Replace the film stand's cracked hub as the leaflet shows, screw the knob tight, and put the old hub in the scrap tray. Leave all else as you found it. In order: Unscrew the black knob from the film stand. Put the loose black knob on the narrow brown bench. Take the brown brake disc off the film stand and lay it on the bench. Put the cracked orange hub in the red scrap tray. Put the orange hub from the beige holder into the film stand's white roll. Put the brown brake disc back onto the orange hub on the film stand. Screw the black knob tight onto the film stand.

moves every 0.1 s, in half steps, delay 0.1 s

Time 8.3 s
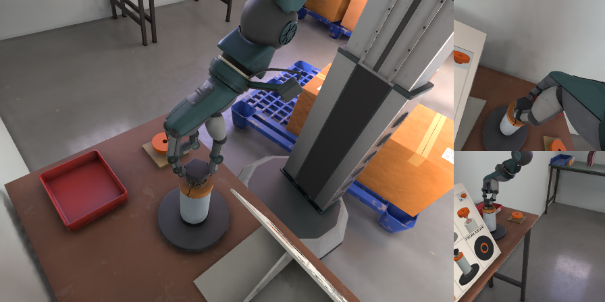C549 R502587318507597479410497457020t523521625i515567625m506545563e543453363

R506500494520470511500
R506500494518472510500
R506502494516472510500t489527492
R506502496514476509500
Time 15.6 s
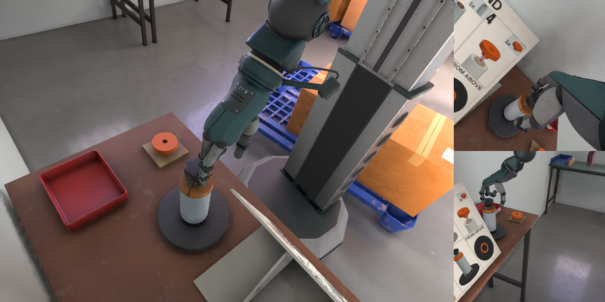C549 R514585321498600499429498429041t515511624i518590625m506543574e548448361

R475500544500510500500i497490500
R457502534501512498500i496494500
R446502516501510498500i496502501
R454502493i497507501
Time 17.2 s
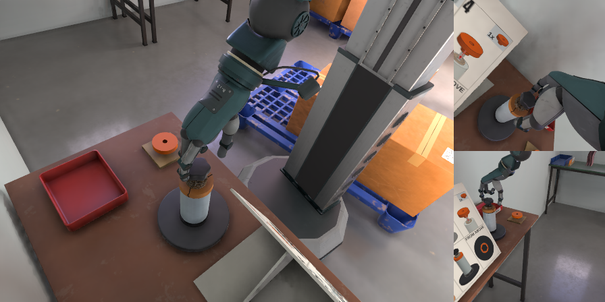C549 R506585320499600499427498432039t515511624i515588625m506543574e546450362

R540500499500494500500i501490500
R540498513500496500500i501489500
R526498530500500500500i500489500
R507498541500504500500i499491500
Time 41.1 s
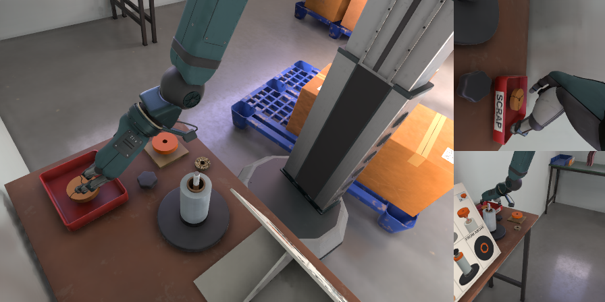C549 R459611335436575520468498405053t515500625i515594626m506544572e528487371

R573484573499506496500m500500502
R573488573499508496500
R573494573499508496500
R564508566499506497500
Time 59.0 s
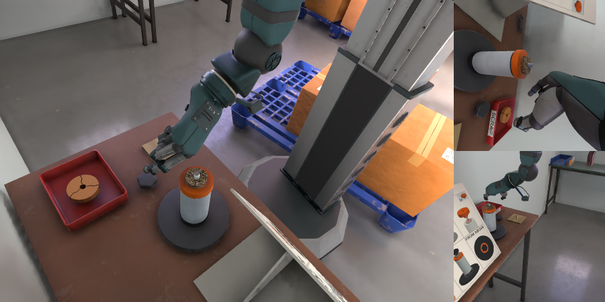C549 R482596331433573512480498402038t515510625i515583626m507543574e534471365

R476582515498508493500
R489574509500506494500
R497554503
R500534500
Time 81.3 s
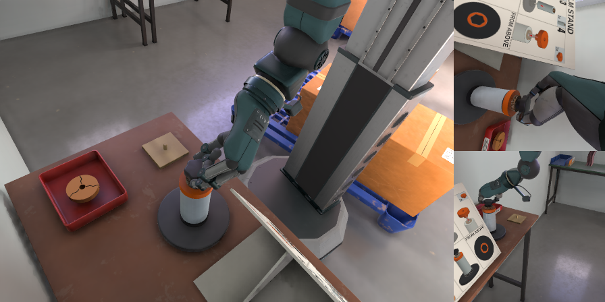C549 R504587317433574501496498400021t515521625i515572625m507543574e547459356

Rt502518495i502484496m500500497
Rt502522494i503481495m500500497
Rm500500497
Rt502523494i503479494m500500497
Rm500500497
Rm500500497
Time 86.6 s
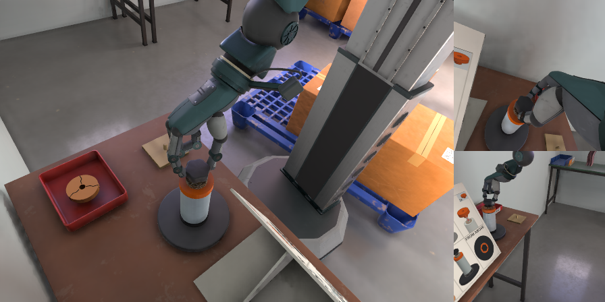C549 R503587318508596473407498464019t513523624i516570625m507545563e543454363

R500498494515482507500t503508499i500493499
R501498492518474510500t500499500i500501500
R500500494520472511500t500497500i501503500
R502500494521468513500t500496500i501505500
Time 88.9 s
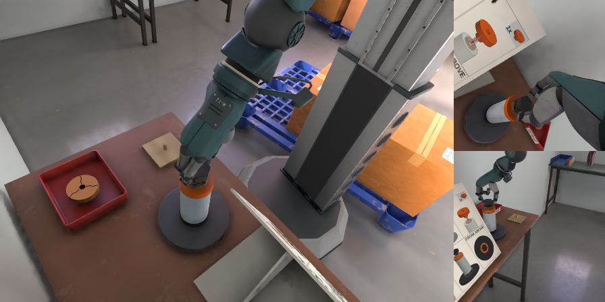C549 R503587317485599508444498417019t515522624i514570624m506544570e546452361

Rm500500497
hold
Rm500500497
hold
hold
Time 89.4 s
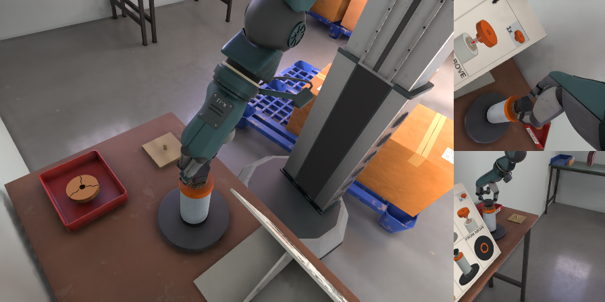C549 R503587317485599508444498417019t514523624i514570624m506544565e546452361

R497500501497504497500m500501498
R497500501496510494500
R497500501491518489500
R495498503487524487500
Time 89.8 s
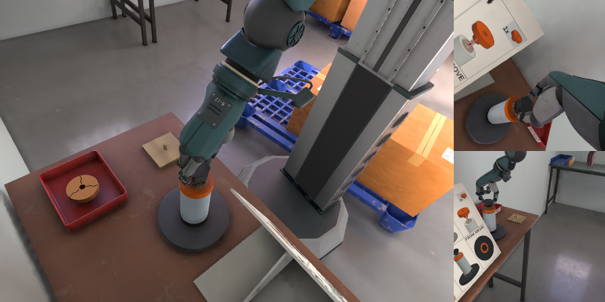C549 R503587317490599505438498422019t512523624i514570624m506545563e546452361

R494500504487526487500
R494500504486528485500
R494500506485528487500t510531490
R493502508485528489500
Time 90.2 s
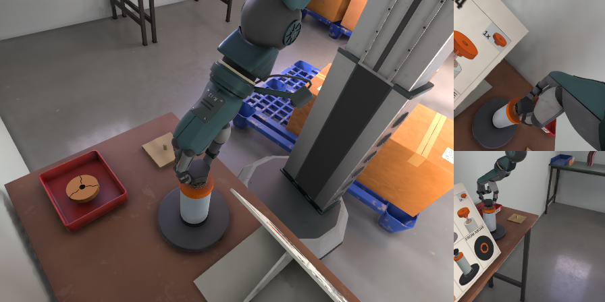C549 R503587317500600496424498435019t508523624i515569625m506545563e545453362

R492502510483528488500
R492502510483530488500t513531490
R492504510483528488500
R495504509482526490500
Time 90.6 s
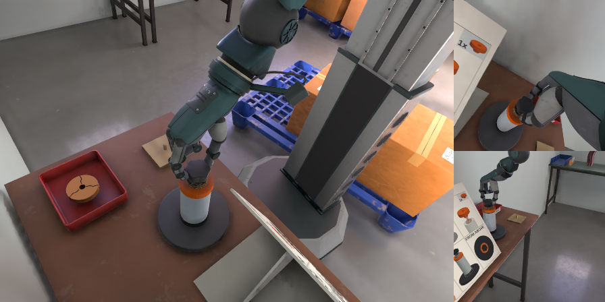C549 R503587318507598484412498452019t508523624i515569624m506545563e544453362

R495504509485522493500t515531490i504473491
R496504507489516494500
hold
R496504505t517531489
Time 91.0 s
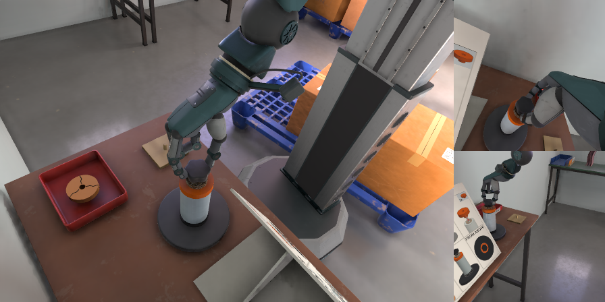C549 R503587318508596475408498462018t508523624i517569625m506545563e543454363

hold
hold
R497504501505492504500t509516497i500486496
R499502497513484506500t499500500i500499500
R499502497515480507500t499498500i500502500
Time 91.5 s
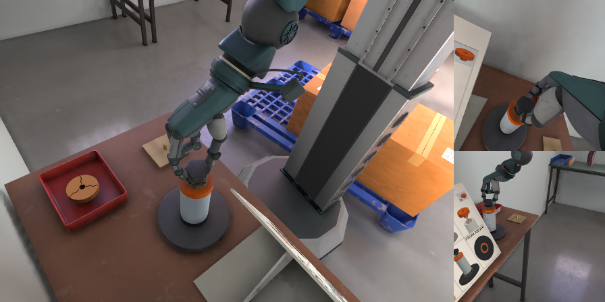C549 R503587318507598480410497456020t508522624i517570625m506545563e544453363

R501500498513482506500t500496500i501504500
R501498498509486505500t502489500i500511500m500499503
R501492498507490504500t505477500i499525500m500500506
R502478501506490502500t505479500m500500506
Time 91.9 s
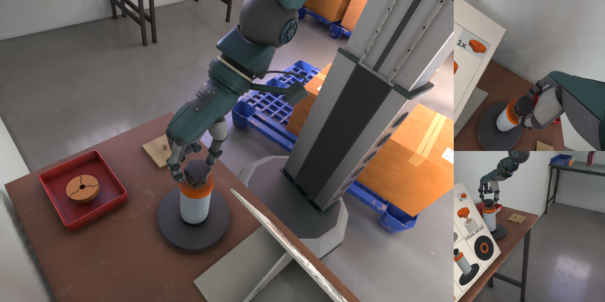C549 R503586318505599488416497446038t510510624i517583626m506544566e544452363

R506464502507488504500t505487500i499513499m500500506
R509456505512482508500m500499505
R514456509515474511500i499500500m500499504
R518460510516472514500m500500503
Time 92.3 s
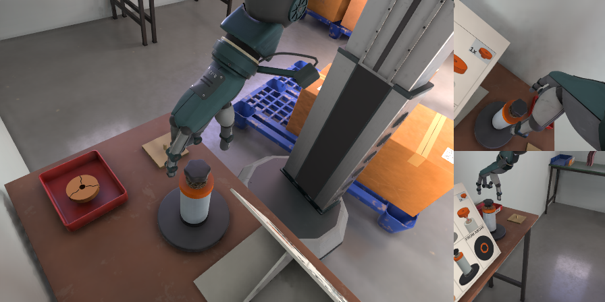C549 R504578319500600496424498435057t514497624i516596625m506543573e548444365

R521466513516470514500
R522472516516470516500
R524476517514470515500
R525478519513472517500
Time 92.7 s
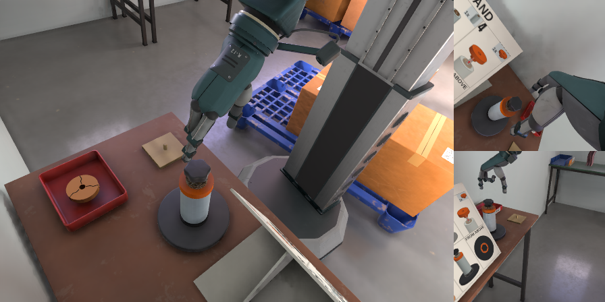C549 R508571323488599506440498420057t515497624i515596625m506544574e552437367

R527480520513472517500
R528482522513472519500
R530484525510472520500
R532486525509472522500
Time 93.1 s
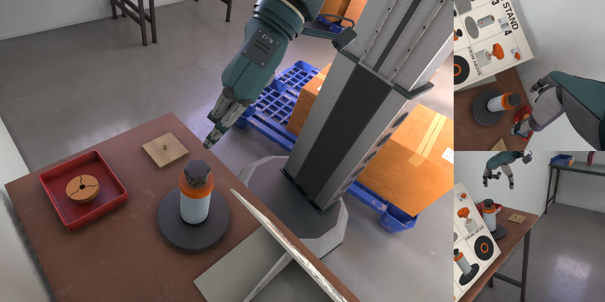C549 R514567328472595510459498409057t515497624i515596625m506544574e556432369

R533488528509472522500
R536490531509474524500
R535492533507476523500
R531494527506480521500
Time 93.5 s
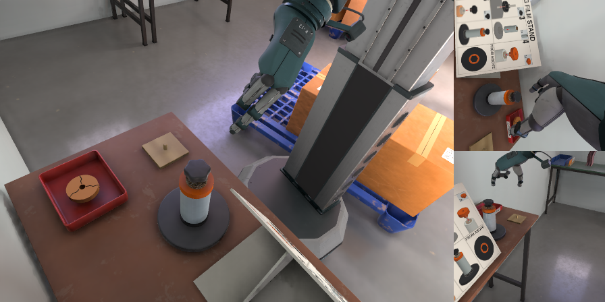C549 R521564334454588509478498402057t515497624i515596625m506544574e558430370

R523496520504486514500
R511498510502494507500
hold
R499502502500500500500
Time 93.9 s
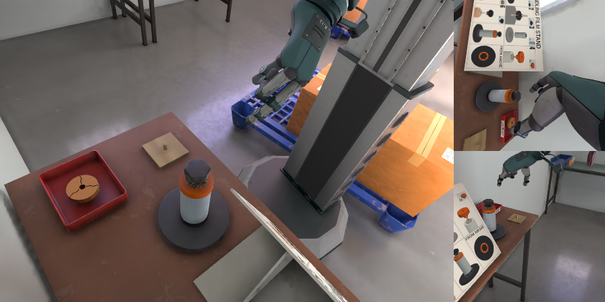C549 R523564337447585507485498401057t515497624i515596625m506544574e559430369

hold
hold
hold
hold
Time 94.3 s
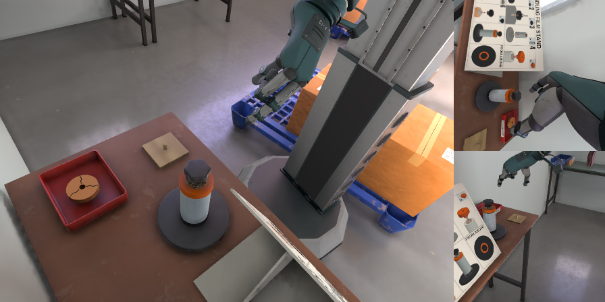C549 R523564337447585507484498401057t515497624i515596625m506544574e559430369

hold
hold
hold
hold
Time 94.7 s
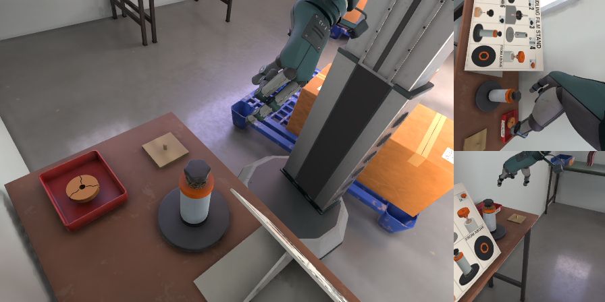C549 R523564337447585507484498401057t515497624i515596625m506544574e559430369

done
